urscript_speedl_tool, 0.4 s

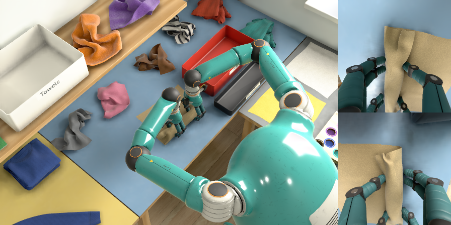R 45 1596 1105, 1 100 -2, 73 -2 -69, 39, tips 0 -28 145, 12 28 146, -12 28 146. L -42 1594 1021, 1 100 0, -73 1 68, 35, tips 0 26 145, 12 -27 146, -12 -27 146. Base. Camera 1614, -3 82 57, 100 4 0

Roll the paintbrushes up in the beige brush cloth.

speedl(in_tool([0.002, 0.005, 0.000, 0.00, 0.00, 0.00]), a=5) # right
rq_move(196) # right
set_thumb([0.000, 0.005, 0.000]) # right
set_index([0.000, -0.010, 0.000]) # right
set_middle([0.000, -0.011, 0.001]) # right
speedl(in_tool([0.001, -0.007, 0.000, 0.00, 0.00, 0.00]), a=5) # left
rq_move(202) # left
set_thumb([0.000, -0.013, -0.001]) # left
set_index([0.000, 0.009, -0.001]) # left
set_middle([0.000, 0.010, 0.000]) # left
set_base([0.000, 0.000, 0.000])
